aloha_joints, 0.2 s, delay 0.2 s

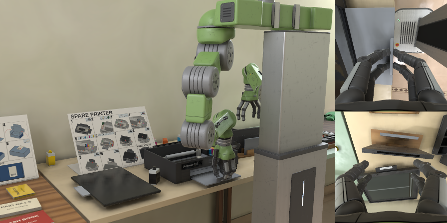R joints 29 -9 81 42 120 149 1, 467 -407 195, 0 0 -100, 0 100 0, 99, tips 19 -58 146, 18 58 146, -18 57 147, -18 -57 146. L joints -60 -60 41 114 32 -106 93, 172 53 32, 8 -9 -99, -100 1 -8, 0, tips 18 9 145, 18 -7 145, -18 -7 145, -18 10 145. Torso joints 740. Base. Camera -897 1076 567, 81 -56 -17, -57 -82 0
[-1.041, -1.049, 0.712, 1.993, 0.565, -1.858, 1.615, 0.00, 0.018, 0.009, 0.145, 0.018, -0.007, 0.145, -0.018, -0.007, 0.145, -0.018, 0.010, 0.145, 0.500, -0.162, 1.405, 0.731, 2.086, 2.593, 0.016, 0.79, 0.019, -0.058, 0.146, 0.018, 0.058, 0.146, -0.018, 0.057, 0.147, -0.018, -0.057, 0.146, 0.740, 0.000, 0.000, 0.000]

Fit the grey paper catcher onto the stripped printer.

[-0.863, -0.973, 0.712, 1.969, 0.615, -1.923, 1.460, 0.00, 0.018, -0.019, 0.128, 0.018, 0.033, 0.113, -0.018, 0.034, 0.114, -0.018, -0.030, 0.117, 0.500, -0.166, 1.437, 0.700, 2.092, 2.585, 0.023, 0.79, 0.019, -0.058, 0.146, 0.018, 0.058, 0.147, -0.018, 0.057, 0.147, -0.018, -0.058, 0.146, 0.737, 0.000, 0.000, 0.000]
